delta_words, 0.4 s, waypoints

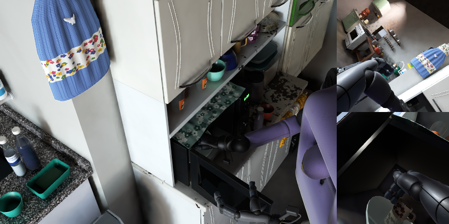R 24 1211 1025, -64 75 17, -70 -65 29, 0, tips 44 84 67, 26 41 107, 7 41 107. L 120 871 578, -31 -9 95, 95 -8 30, 83, tips 17 11 104, 26 -92 107, 7 -92 107. Camera 1323, -5 69 72, 100 7 0

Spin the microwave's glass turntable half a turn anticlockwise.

R left 65 down 32 away 21 tipaway 1 cw 7 tipright 6t500500500i500500500m500500500 L right 0 tipaway 0
